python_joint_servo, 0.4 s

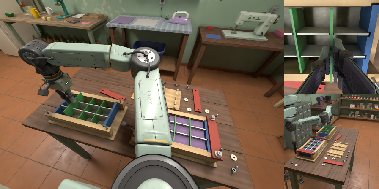R joints -11 104 -84 95 -75 95 -73, 484 453 118, 0 -1 -100, -1 100 -1, 3. Torso joints 618. Base. Camera 232 21 547, 65 18 -74, 27 -96 0
arm.servo_j([-0.199, 1.816, -1.471, 1.660, -1.316, 1.652, -1.266])
arm.gripper.move(0.003)
torso.move(0.618)
base.move(0.000, 0.000, 0.000)

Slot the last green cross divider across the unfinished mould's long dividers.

arm.servo_j([-0.197, 1.803, -1.484, 1.670, -1.329, 1.637, -1.263])
arm.gripper.move(0.000)
